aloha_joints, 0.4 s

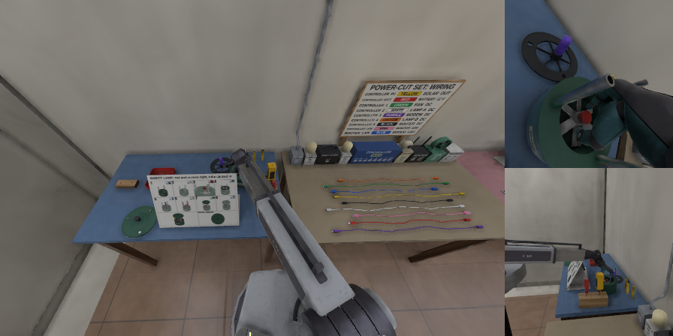R joints -39 80 183 -20 -52 20, 650 425 86, -2 -20 -98, 91 40 -10, 21, tips 15 19 122, 15 76 123, 7 35 81, -9 31 75, -18 31 65. Torso joints 717. Base. Camera 28 192 893, 62 17 -77, 27 -96 0
[-0.674, 1.388, 0.183, -0.347, -0.916, 0.345, 0.23, 0.015, 0.019, 0.122, 0.015, 0.076, 0.123, 0.007, 0.035, 0.081, -0.009, 0.031, 0.075, -0.018, 0.031, 0.065, 0.717, 0.000, 0.000, 0.000]

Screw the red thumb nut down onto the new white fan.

[-0.585, 1.386, 0.177, 0.155, -0.841, -0.621, 0.23, 0.016, 0.020, 0.122, 0.016, 0.076, 0.123, 0.006, 0.036, 0.085, -0.008, 0.031, 0.078, -0.018, 0.032, 0.070, 0.717, 0.000, 0.000, 0.000]
